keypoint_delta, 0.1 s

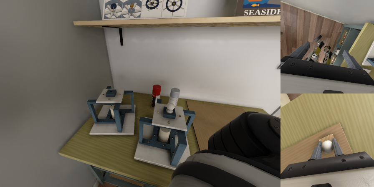R 727 482 219, 31 94 -15, -44 1 -90, 33. L -350 286 -45, -1 100 0, 17 0 98, 110. Base. Head -40 33. Camera 1362, 0 55 84, 100 0 0

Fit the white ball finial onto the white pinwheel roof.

R478470509486500475517499533 L500500500 B500500500
